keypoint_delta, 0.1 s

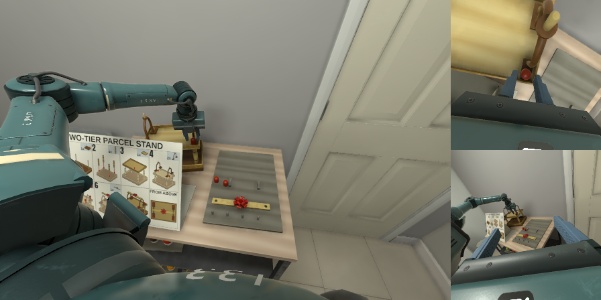R 370 205 43, -49 7 87, 87 12 48, 110. L -133 408 560, -3 96 27, 99 1 10, 34. Base. Head 34 40. Camera 1406, 0 65 76, 100 0 0

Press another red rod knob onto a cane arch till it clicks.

R500500500 L501465492499501499499501499 B500500500 E499500
